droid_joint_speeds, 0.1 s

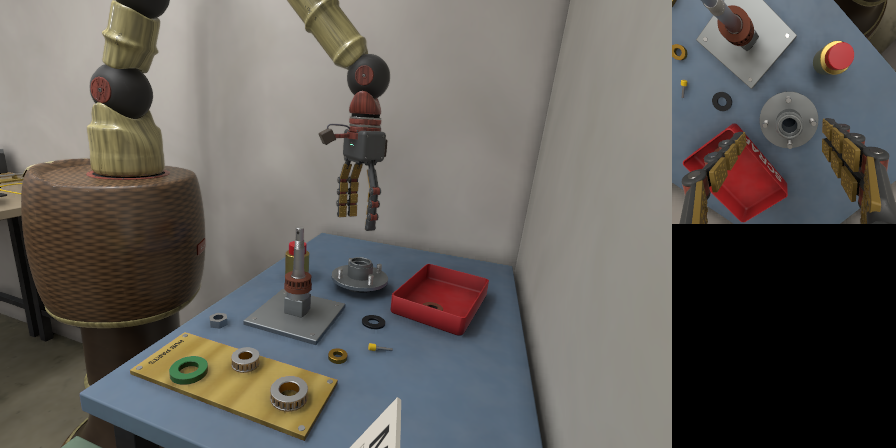R joints 17 19 30 88 0 43 -40, 593 -167 171, 0 0 -100, -39 92 0, 95. Torso joints 288. Base. Camera 522 -939 378, 3 96 -28, 100 -2 6

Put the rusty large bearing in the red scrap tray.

[0.26, -0.26, -0.05, 0.17, -0.03, 0.16, -0.24, 0.54, 0.000, 0.000, 0.000, 0.00]
